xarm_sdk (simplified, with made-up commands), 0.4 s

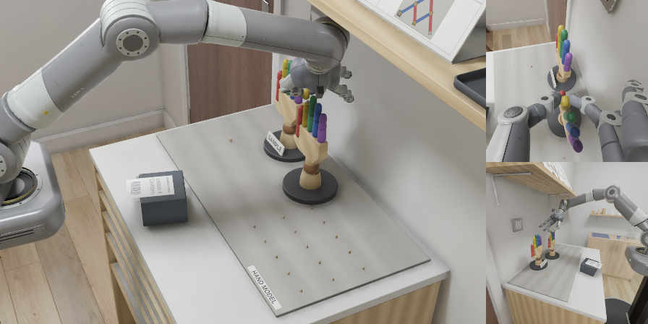R 779 33 283, 20 61 -77, 97 -25 5, 9, tips 0 -21 175, 30 103 174, 0 12 177, -30 98 176. Base. Camera 100 -1262 1127, 30 75 -59, 93 -37 0
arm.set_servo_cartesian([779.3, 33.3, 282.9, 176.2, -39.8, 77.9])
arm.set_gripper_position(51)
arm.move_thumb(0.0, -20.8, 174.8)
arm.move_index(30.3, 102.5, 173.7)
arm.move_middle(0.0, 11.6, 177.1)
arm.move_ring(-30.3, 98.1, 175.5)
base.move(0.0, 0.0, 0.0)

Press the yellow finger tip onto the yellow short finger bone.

arm.set_servo_cartesian([779.8, 31.7, 282.3, 176.0, -40.0, 77.8])
arm.set_gripper_position(0)
arm.move_thumb(0.0, 5.5, 162.2)
arm.move_index(30.3, 107.9, 170.0)
arm.move_middle(0.0, -27.4, 153.3)
arm.move_ring(-30.3, 98.0, 175.6)
base.move(0.2, 0.0, 0.0)
